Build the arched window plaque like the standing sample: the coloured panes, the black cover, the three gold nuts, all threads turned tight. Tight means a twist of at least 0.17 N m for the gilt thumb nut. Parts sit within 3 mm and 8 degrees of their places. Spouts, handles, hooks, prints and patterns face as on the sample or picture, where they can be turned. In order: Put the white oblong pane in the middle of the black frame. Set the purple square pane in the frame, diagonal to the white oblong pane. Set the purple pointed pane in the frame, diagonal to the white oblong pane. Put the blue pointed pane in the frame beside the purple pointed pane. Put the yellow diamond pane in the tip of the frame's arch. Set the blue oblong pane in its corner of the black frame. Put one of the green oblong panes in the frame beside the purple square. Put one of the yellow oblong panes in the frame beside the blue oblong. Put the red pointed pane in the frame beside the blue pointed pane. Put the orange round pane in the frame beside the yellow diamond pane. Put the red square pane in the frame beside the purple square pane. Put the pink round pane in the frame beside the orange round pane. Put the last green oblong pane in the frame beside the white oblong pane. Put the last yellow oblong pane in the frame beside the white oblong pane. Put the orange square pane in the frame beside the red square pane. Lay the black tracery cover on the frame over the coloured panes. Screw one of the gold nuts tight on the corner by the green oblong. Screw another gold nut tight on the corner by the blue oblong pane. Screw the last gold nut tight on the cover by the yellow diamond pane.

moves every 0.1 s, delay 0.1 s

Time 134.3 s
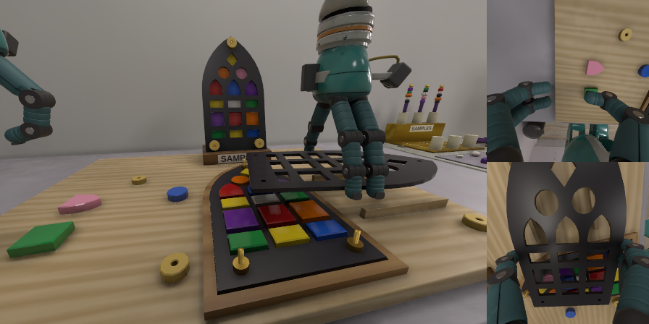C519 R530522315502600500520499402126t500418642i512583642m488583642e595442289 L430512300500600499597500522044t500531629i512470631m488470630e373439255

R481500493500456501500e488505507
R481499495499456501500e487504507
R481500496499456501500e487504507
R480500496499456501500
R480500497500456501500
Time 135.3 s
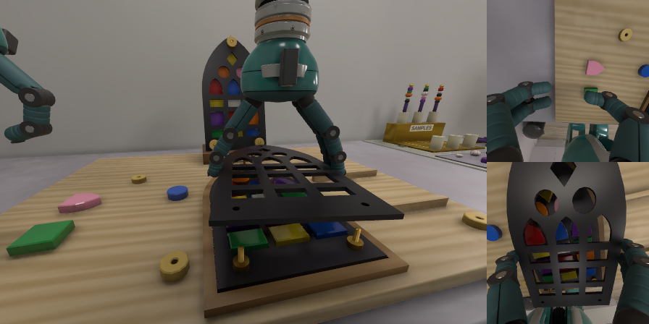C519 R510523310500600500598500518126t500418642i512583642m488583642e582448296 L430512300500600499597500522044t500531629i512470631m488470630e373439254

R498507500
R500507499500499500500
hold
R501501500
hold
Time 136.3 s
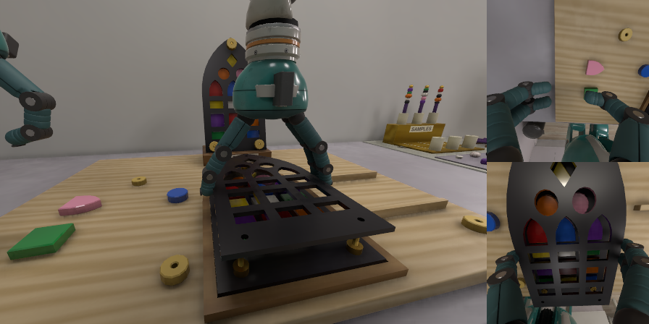C519 R508526309499600501597501522126t500418642i512583642m488583642e581450296 L430512300500600499597500522044t500531629i512470631m488470630e373439254

R499501498501500500500
hold
hold
R499500500
R499501500
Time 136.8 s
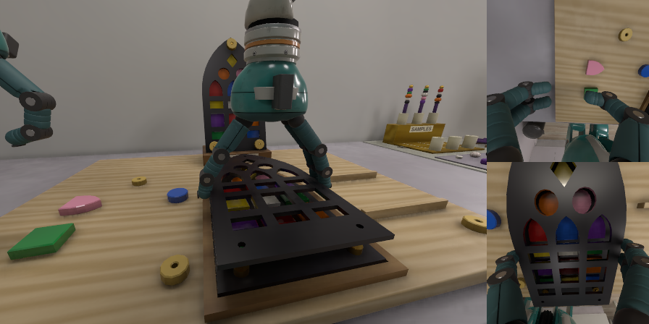C519 R508527308499600502598500522126t500418642i512583642m488583642e580450296 L430512300500600499597500522044t500531629i512470631m488470630e373439254

R500502500500499500500
R500503500
R500504500
R500504500
R500504500
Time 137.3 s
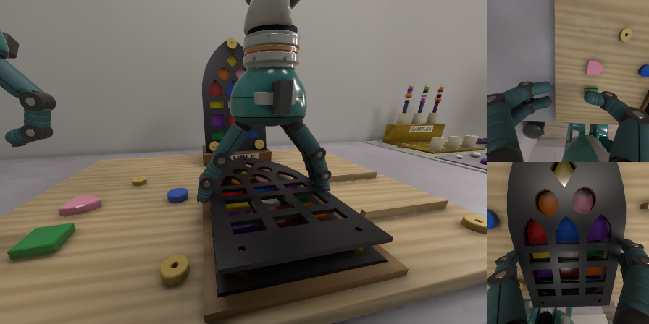C519 R508528308499600502597500523126t500418642i512583642m488583642e580451297 L430512300500600499597500522044t500531629i512470631m488470630e373439254

R500504500
R500504500
R500503500
hold
hold
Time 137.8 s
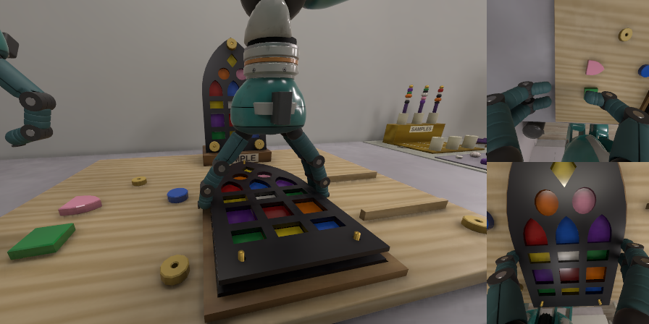C519 R508531308499600502597500523126t500418642i512583642m488583642e580452297 L430512300500600499597500522044t500531629i512470631m488470630e373439254

hold
R500501500t500507503i500495502m500496502 L504505504500496500500t500494500i500506499m500505500
Rt500499500i500500501m500500501 L509511510500489500500
Rt500498499i500502499m500501499 L517519521500477500500m500505500
R500498500t500497498i500502498m500502498 L525525532500466500500t500497500i500505500m500505500
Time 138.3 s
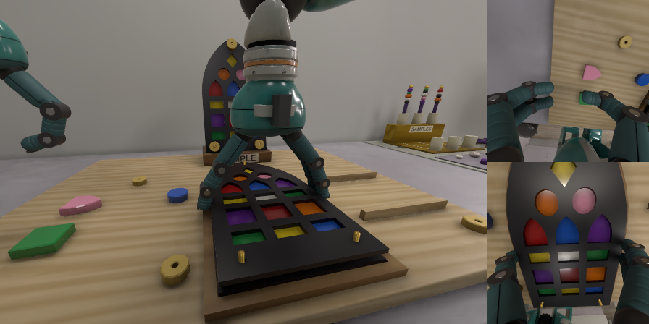C519 R508531308499600502597500523126t500416641i512584641m488584641e580452297 L435518306500600499589501546034t500526629i512475630m488475630e377439262

R500493500t500497497i500503497m500503497 L532526540500457500500t500498500m500505500e535500549
R500486500t500492494i500507494m500508494 L535524543500453500500t500498500e541500548
R502476499t500492493i500508494m500508494 L533522539501456500500t500497500
R506467498 L527520532501463500500t500500499i500502499
R518466496e521479488 L517515521501475500500t500498500i500501500
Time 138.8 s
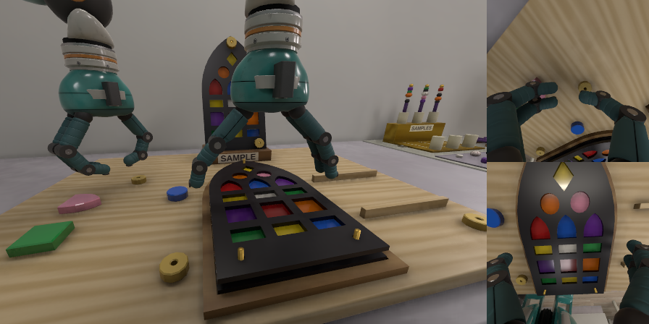C519 R510518308499600502597501523126t500408633i512592635m488592635e582447295 L451530327500600499533501594027t500523629i512479630m488479630e396440285

R531471492e532480483 L509510511501487499500t500499499i500502499m500502499
R547482488t500499500e545487476 L504505504501495499500t500499500i500500501m500500501
R558492484499500500500
R564498484 L500499500500500500500m500499501
R565501484
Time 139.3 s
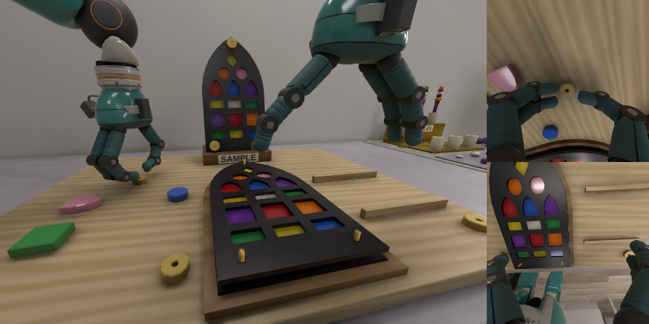C519 R535512302499600502597501523126t500406633i512593634m488593634e607442281 L452532329500600500526500597026t500522629i512479631m488479631e399442288

R565500483
R565500483499500499500e546500444
R565500483
R564500484
R560500485499500500500
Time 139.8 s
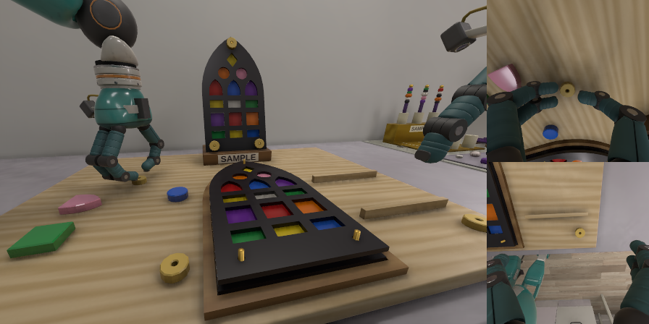C519 R571512294499600501597500523126t500406633i512593634m488593634e632443250 L452532329500600499526500597026t500522629i512479631m488479631e399441288

R553500486
R539500490
R524500494
R511500498
hold
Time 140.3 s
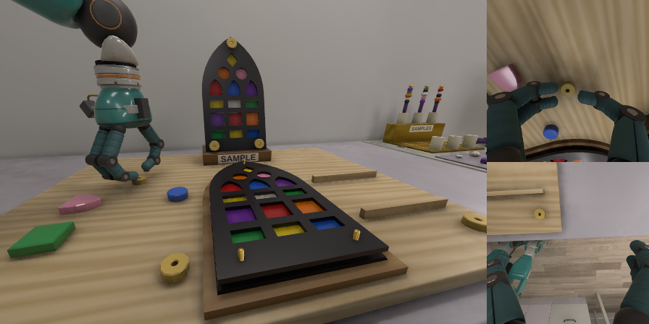C519 R589512289499600501597501523126t500406633i512593634m488593634e638444232 L452532329500600499526500597026t500522629i512479631m488479631e399441288

hold
hold
L500504500
L500507500
L500508500500500501500
L500506500
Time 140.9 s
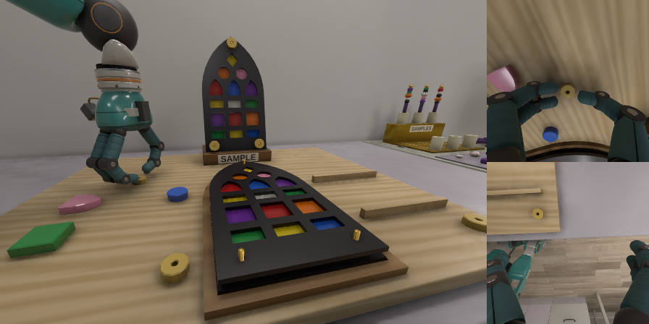C519 R589512289499600501597500523126t500406633i512593634m488593634e638444232 L452534329500600499526501597026t500522629i512479631m488479631e400442289

hold
L500501500
hold
hold
Lt500496501i500505500m500505500
Lt500495501
